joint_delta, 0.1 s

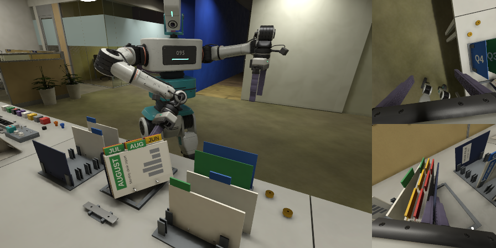R joints 90 33 -119 105 54 -103 -4, 481 -327 134, 27 -70 -65, -93 -3 -36, 6. L joints 101 36 -88 83 -82 100 -103, 521 200 301, 0 0 -100, 49 -87 0, 128. Torso joints 384. Base. Camera 1130 -510 512, -81 45 -38, 48 87 1

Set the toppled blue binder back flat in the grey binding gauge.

R498496495512486487521495 L500502500503500499501500 B500500500
